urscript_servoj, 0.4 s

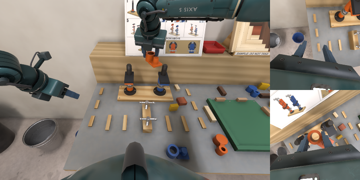R joints 117 13 -112 77 -85 78 80, 586 -71 261, 39 -14 -91, -33 -94 0, 42. L joints 103 78 -100 133 -104 66 38, 421 259 182, 47 -18 -87, -35 -94 0, 56. Torso joints 369. Base. Head 0 44. Camera 112 0 501, 72 0 -69, 0 -100 0
servoj([2.0462, 0.2322, -1.9486, 1.3400, -1.4802, 1.3582, 1.3959]) # right
rq_move(157) # right
servoj([1.8026, 1.3582, -1.7490, 2.3139, -1.8130, 1.1465, 0.6643]) # left
rq_move(125) # left
set_torso([0.369])
set_base([0.000, 0.000, 0.0000])
set_head([-0.0012, 0.7670])

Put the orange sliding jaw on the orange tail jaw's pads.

servoj([1.9893, -0.0689, -1.9520, 1.0386, -1.4252, 1.4941, 1.6682]) # right
rq_move(176) # right
servoj([1.8022, 1.3598, -1.7491, 2.3147, -1.8128, 1.1452, 0.6635]) # left
set_base([0.000, 0.000, 0.0002])
